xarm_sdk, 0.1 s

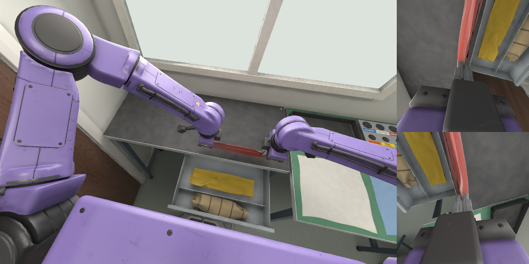R 430 -189 899, 18 -1 -98, 98 -2 18, 4. L 433 44 900, 19 0 -98, -98 1 -19, 3. Base. Head 12 58. Camera 117 15 1477, 52 11 -85, 21 -98 0
right.set_servo_cartesian([430.4, -189.1, 899.2, 169.7, 0.5, 89.0])
right.set_gripper_position(39)
left.set_servo_cartesian([432.7, 44.3, 899.7, -169.3, 0.1, -90.8])
left.set_gripper_position(26)
base.move(0.0, 0.0, 0.0)
head.move(12.1, 58.1)

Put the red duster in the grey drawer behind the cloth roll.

right.set_servo_cartesian([386.8, -177.1, 887.5, 167.6, 0.5, 89.0])
right.set_gripper_position(60)
left.set_servo_cartesian([389.0, 57.4, 887.9, -167.2, 0.0, -90.8])
left.set_gripper_position(0)
base.move(-0.1, 0.0, 0.0)
